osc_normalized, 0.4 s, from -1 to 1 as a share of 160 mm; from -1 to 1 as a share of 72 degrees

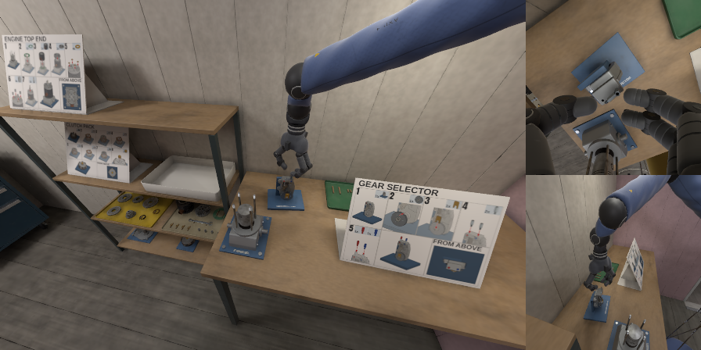R 734 67 1011, 0 1 -100, -47 -88 -1, 31, tips 0 -32 159, 15 22 160, -15 21 160. Base. Camera 140 20 1452, 76 21 -62, 27 -96 0

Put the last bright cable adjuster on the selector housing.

[0.008, -0.018, -0.014, 0.000, 0.000, -0.078, 0.76, 0.000, 0.047, -0.003, 0.000, -0.007, -0.001, 0.000, -0.013, 0.002, 0.000, 0.000, 0.000]
